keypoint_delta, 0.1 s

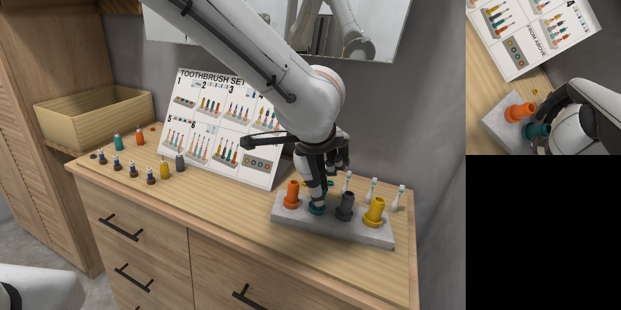R 201 366 481, 30 95 -7, 24 0 97, 33, tips 21 39 177, 34 93 178, 9 93 178, -14 58 89, -31 56 80. Camera 455, 1 49 87, 100 -2 0

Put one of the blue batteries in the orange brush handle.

R500482500501500505499500496t500501500i500500500m500500500r500500503l501500502
